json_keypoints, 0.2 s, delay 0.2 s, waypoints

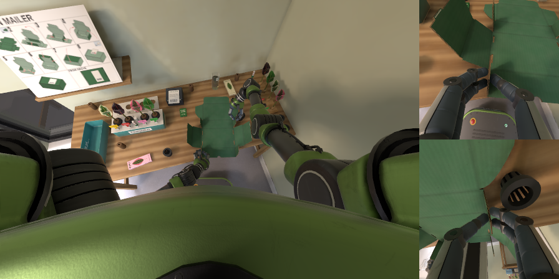R 575 -176 63, -37 -3 -93, 3 -100 2, 0, tips 0 -9 146, 12 8 147, -12 9 147. L 331 51 55, 75 5 -66, 5 -100 -2, 0, tips 0 9 146, 12 -10 147, -12 -8 148. Base. Head 0 69. Camera 89 0 910, 36 0 -93, 0 -100 0
{"right": {"points": [620.1, -173.1, 174.3, 574.8, -166.1, 62.9, 575.5, -186.5, 63.2], "thumb": [0.0, -8.6, 146.2], "index": [11.5, 8.4, 147.1], "middle": [-11.5, 9.4, 147.0]}, "left": {"points": [240.9, 44.9, 134.0, 331.5, 40.7, 54.8, 330.5, 61.2, 55.3], "thumb": [0.0, 8.6, 146.3], "index": [11.5, -9.9, 147.1], "middle": [-11.5, -8.1, 147.8]}, "base": [0.0, 0.0, 0.000], "head": [-0.001, 1.200]}

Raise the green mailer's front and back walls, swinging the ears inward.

{"right": {"points": [620.1, -171.2, 174.0, 574.8, -164.3, 62.7, 575.4, -184.5, 63.0], "thumb": [0.0, 15.1, 131.7], "index": [11.5, -9.6, 137.9], "middle": [-11.5, -9.1, 137.9]}, "left": {"points": [241.2, 42.9, 134.4, 331.5, 39.0, 54.8, 330.5, 58.9, 55.3], "thumb": [0.0, -11.4, 135.6], "index": [11.5, 3.4, 141.0], "middle": [-11.5, 8.3, 140.2]}, "base": [0.1, -0.8, 0.000]}
